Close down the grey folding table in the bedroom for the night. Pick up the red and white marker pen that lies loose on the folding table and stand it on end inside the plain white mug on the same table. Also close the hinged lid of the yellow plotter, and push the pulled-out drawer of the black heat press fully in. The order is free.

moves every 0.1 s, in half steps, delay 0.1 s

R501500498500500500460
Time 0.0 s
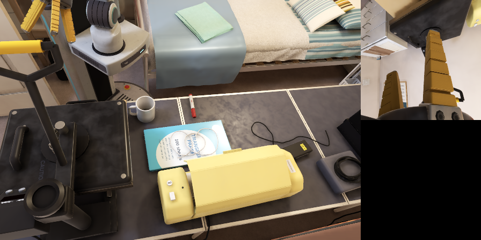C556 R417610387487567427599510492101e436562497

R514502489500494500460
R535504476501486503460
R558508458500476504500
R577512445500470504500
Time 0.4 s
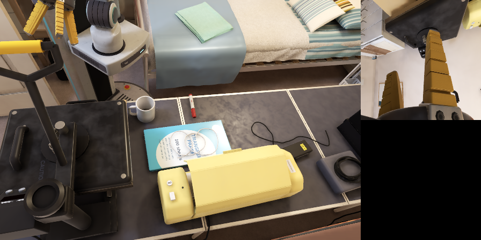C556 R422610384491567426599511498100e435561495

R591520438498468504460
R597524436498468505460
R597526436498468505460
R598526437498470505460
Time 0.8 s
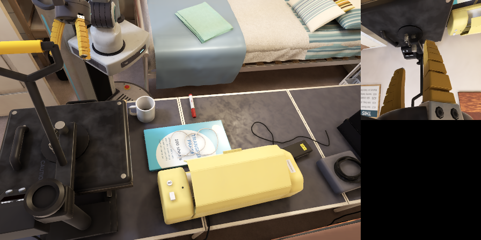C556 R439614372505567426597515520072e432558483

R598528439498472505460
R595530440498474505460
R595532440496476505460
R595534440496478505460
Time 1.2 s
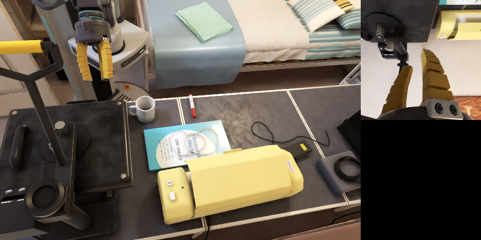C556 R457620359516566427590520538038e433558466

R594534441498478505466
R594534441498480505500
R592536441496480505500
R592538442496482505500
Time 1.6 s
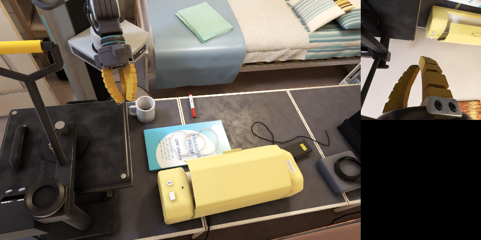C556 R476628346525566429582524551004e440561449

R590538442496482505500
R590538442496484505500
R589540443496484505500
R588540445496484505500
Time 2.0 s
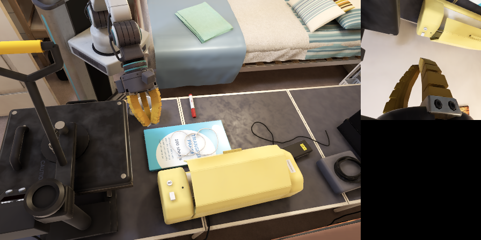C556 R494636333531565431574528561001e449569433

R586542444494486504500
R586542444494486504500
R586544444494486504500
R585546446496488505500
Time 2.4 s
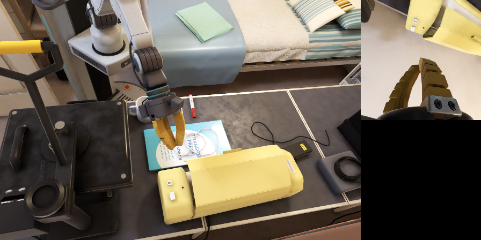C556 R512645321536565433566533567001e460581419

R580548448497488503500
R576546453495490502500
R569546459495490502500
R560548468495490502500
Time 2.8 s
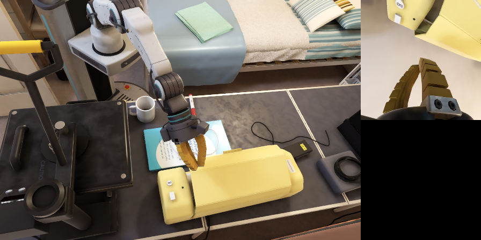C556 R529655311539564434560536571001e470601408

R544550480497492503500
R522550499
R507548514498498499500
R499544522
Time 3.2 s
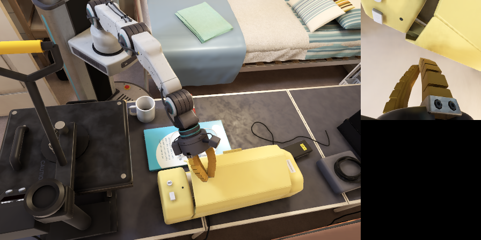C556 R536665308541564435556538574001e476618403

R497540525498498499500
R504538526500498500500
R506536525500498500500
R503538519
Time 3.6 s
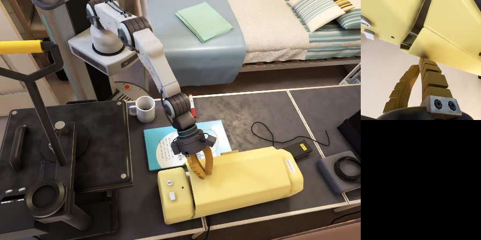C556 R537674313543563435555539574001e476614405

R498540514
R498536510
R499526506
R500516504502500501500
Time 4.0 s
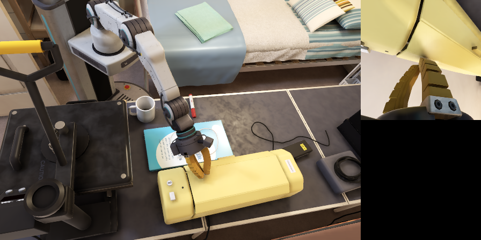C556 R537681315543563435555539574001e477614405

hold
hold
R497498521500492509500
R495480540498484519540
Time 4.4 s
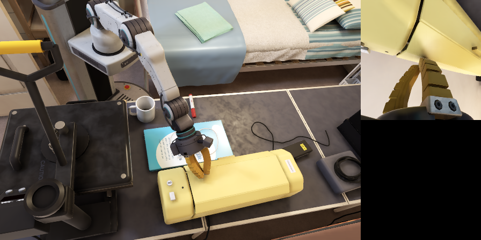C556 R537681316543563435554539574001e477615405

R496466562492470532540
R497456571487456543540
R496464577487448549540
R495470579487444549536
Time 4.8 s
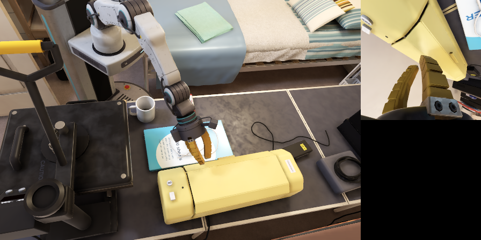C556 R536674329542570442522554581018e476602411

R496474582487442549500
R496476582488440547500
R498480582488440545500
R499480581489438543500
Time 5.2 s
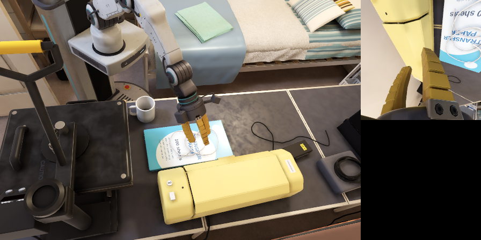C556 R535669346539578452469561573050e474591419

R501482581490436542500
R498484582491434540500
R498486582490434537500
R499486581491434535500
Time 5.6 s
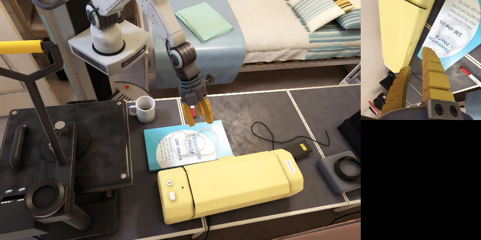C556 R534666363535586462424550542051e473583427

R499486581492432533500
R500488579492432532500
R498490578493430530500
R500490579493430530500
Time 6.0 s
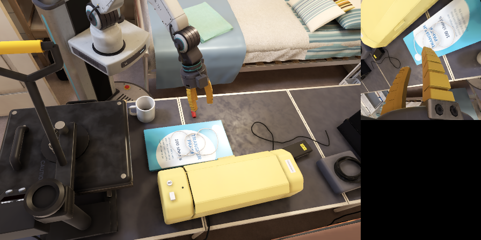C556 R534663379530591473405530495051e472577435

R498490578494430528500
R499490576495428526500
R499492576497428525500
R501494577498428523500
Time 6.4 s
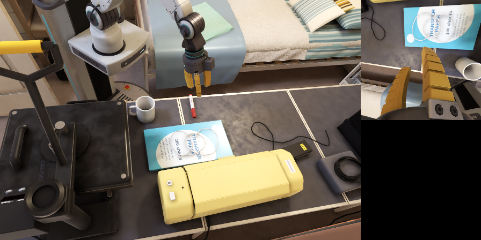C556 R533661396523596482417510446051e471573441

R500494574497428521500
R498494574497428521500
R498496574500426520500
R500498574500426520500
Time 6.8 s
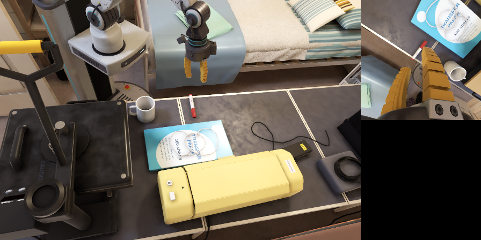C556 R533660411515598491455499411051e472571447

R499500572502430516500
R499500565502438514500
R498504554502452510500
R498508539501466507500
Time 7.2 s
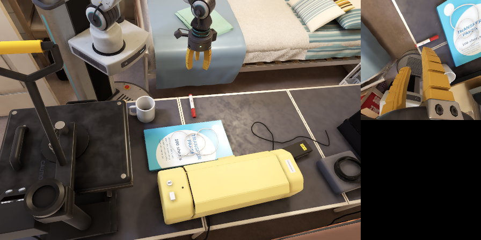C556 R533660426507600497503497400051e473571452

R499506522
hold
R498500499500500500500
hold
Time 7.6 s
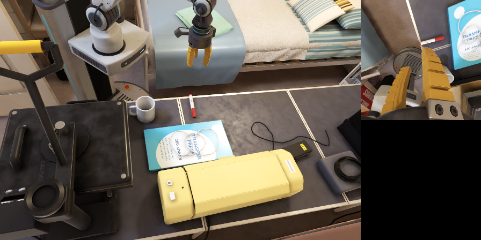C556 R532661430505600498514497401051e474571454

R499500497
hold
hold
hold
R499500497
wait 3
R499502497
R499510497e501512498
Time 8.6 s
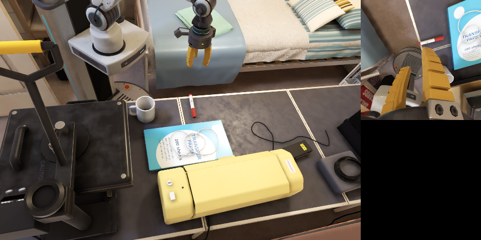C556 R532661430505600498514497401051e474571454

R498524499e500524500
R500534500e500536500
R500542500e503542499
R499552497e505546498
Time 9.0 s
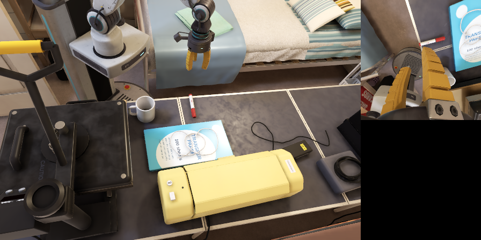C556 R532667430505600498514497401051e474575454

R499552497e503546497
R499546497e501544498
R498542499e500542500
R498542499e500542500
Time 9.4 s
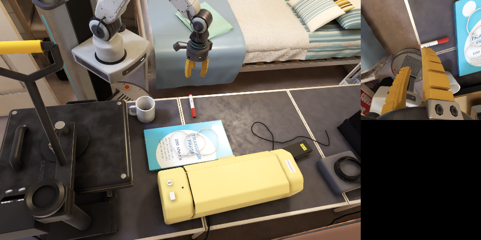C556 R532677430505600498514497401051e475585454

R500542500e500542500
R500538500e500542500
R498540499e500542500
R498540499e500542500
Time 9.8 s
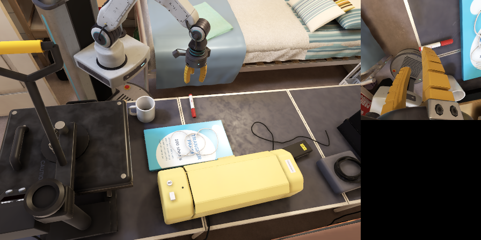C556 R532686430505600498514497401051e475594454

R499542497e500542500
R501540498e500542500
R499540497e500542500
R498542499e500542500
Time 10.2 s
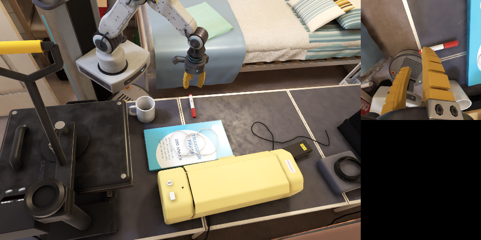C556 R532695430505600498514497401051e475603454

R498540499e500542500
R500540500e500542500
R500532500e497540501
R498524499e497532501
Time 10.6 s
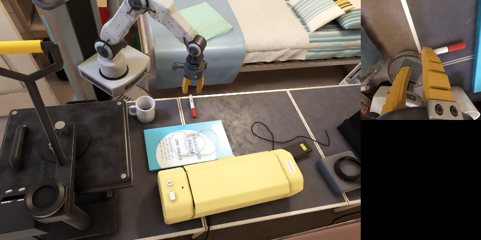C556 R532704430505600498514497401051e475612454

Re497518501
hold
R501500498
hold
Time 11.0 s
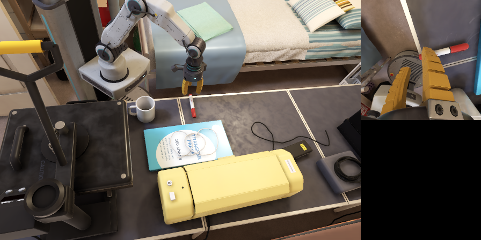C556 R532705430505600498514497401051e474616454

hold
R503518499
R505534498
R505538498
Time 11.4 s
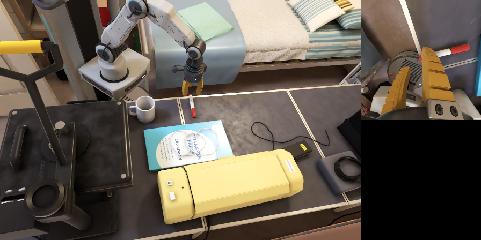C556 R533708430505600498514497401051e475616454

R503534499
R500530500
R498524499500500500460
R498516499
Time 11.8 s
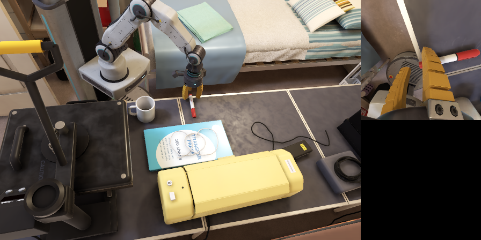C556 R533715430505600498514497401051e478619453

R500510500
R500506500
R498506499
R500508500
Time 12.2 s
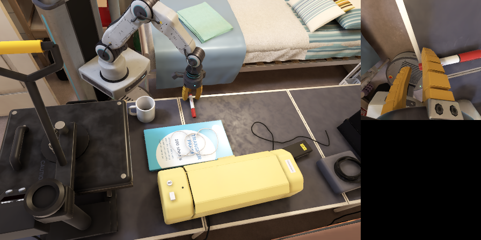C556 R533717430505600498514497401045e479620452

hold
hold
hold
hold
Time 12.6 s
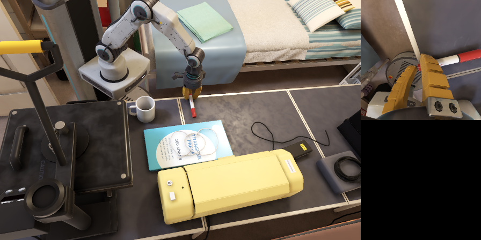C556 R533717429505600498514497401019e479620452

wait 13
R500506500
hold
hold
hold
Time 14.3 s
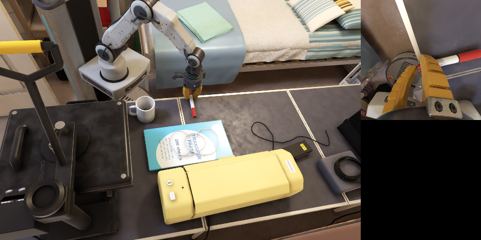C556 R533717430505600498514497401019e479620452

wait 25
R500502500500502500500
R496482494501508498500
R492456488500518496500
R485434476497538488500
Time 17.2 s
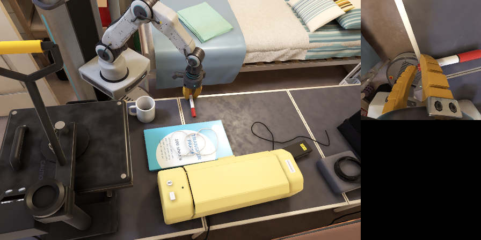C556 R533716429505600498512497401019e478619452

R478426466497556481500
R471426461499566478500
R469428457500570476500
R468432453502570477500
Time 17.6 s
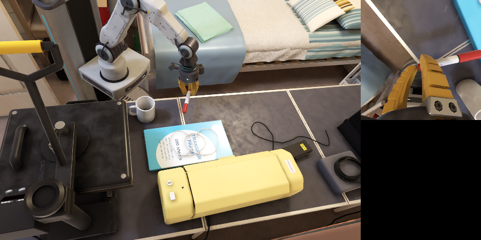C556 R529701423516598492475496403019e466612455

R467432450503570475500
R466436450503570473500
R464436449504568471500
R463440446506568472500
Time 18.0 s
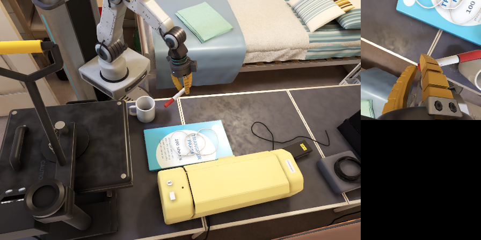C556 R523687414528595482430507429019e453606458

R462440443507568470500
R462442443506568468500
R460444443506566468500
R458446442508566467500
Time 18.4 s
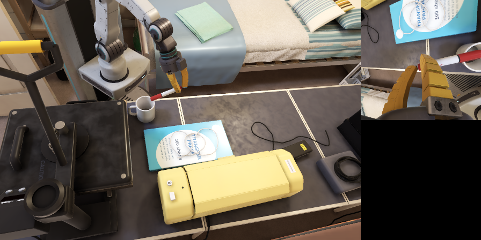C556 R515674404536588470408528471019e443604462

R457448439507566464500
R453450438506564463500
R452456437506562463500
R451466439506560461500
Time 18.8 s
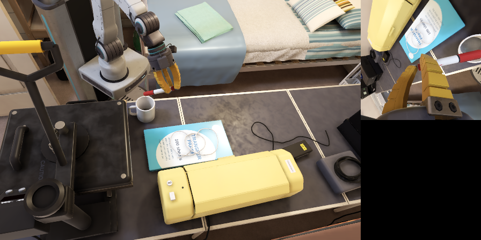C556 R507662392541580456416552517019e437603466

R450478440506556463500
R455498449506548468500
R463518459503538473500
R476534476503526479500
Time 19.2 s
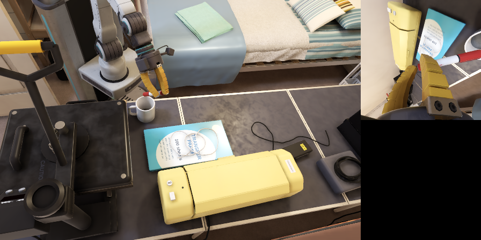C556 R498658381541572443446569549019e435603468

R485538489502516486500
R493526497501508494500
hold
R500502500500500500500
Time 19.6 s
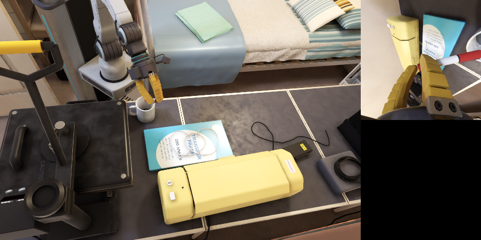C556 R494664378541568438462574556019e435603468

R501500498
hold
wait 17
R493520506
R487542514
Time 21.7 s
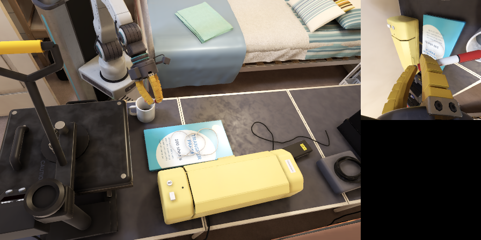C556 R494664378541568438462574556019e435603468

R486554518
R487554520
R486548522
R485540524
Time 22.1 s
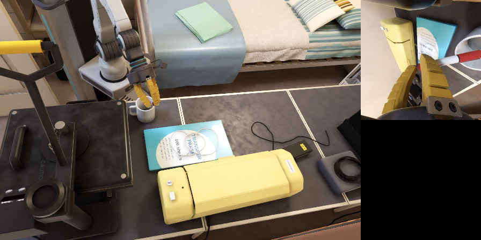C556 R491674381540567438462574556019e434603468

R481524529
R476510535
R475502537
R476502535
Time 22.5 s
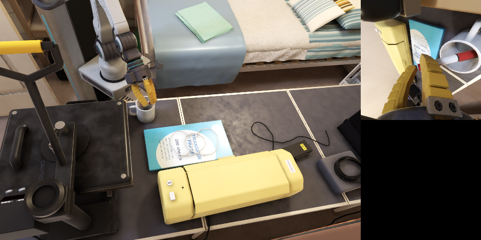C556 R487680388541567438462574555019e432603472

R487508520
R496514505
R506522492
R508524486
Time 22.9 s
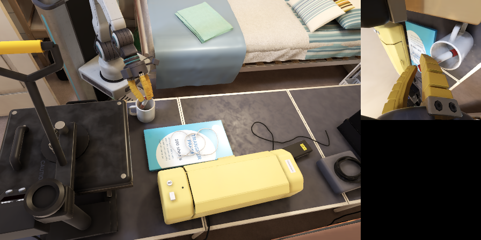C556 R484681393540567438462574556019e429603476

R510524483
R509522484500500500513
R507514490
hold
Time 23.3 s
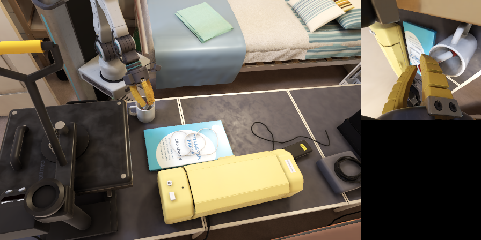C556 R486686390540568438462574556019e433603470

hold
hold
hold
hold
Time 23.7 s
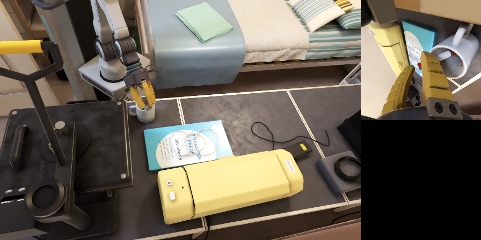C556 R486687389540568438462574556032e434603469

hold
R488478508500502500500
R469458519502504501500
R441454533504508506500
R418466540510510513467
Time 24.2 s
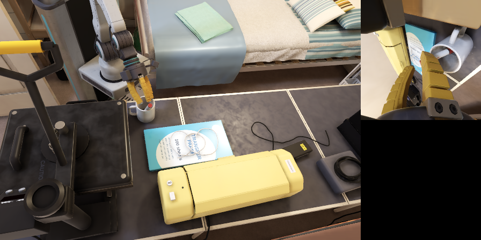C556 R482681392539568438463573557032e430603475

R400482543514514517500
R394498540518518519500
R397510535522520519500
R402516528527522519500
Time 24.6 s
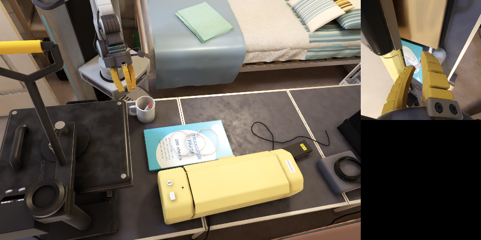C556 R462678402524578442462563568031e423606492

R402522524528524517500
R399528525527526514500
R393534524521530512500
R388540524517534510500
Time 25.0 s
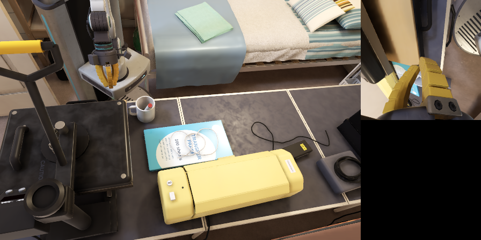C556 R442682408507589455470545584002e427607497

R392546522516536507500
R395550519517534506500
R398558511520532505500
R405564506522526501500
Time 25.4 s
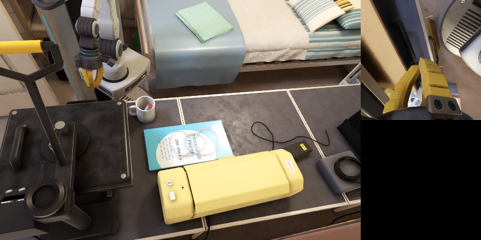C556 R422692412494594465490534593001e435606494

R430564495517516501500
R459554484509506500500
R483532468497496503500
R502510452487490505500
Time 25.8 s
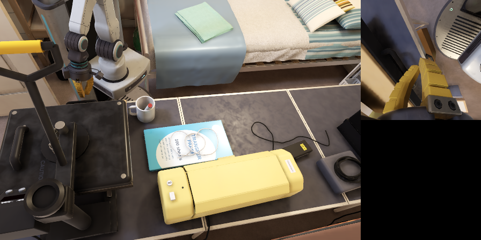C556 R411704410492597475499525597001e433603475

R511500446487486505500
R515498441492486503500
R517498433495488502500
R518498429495488502500
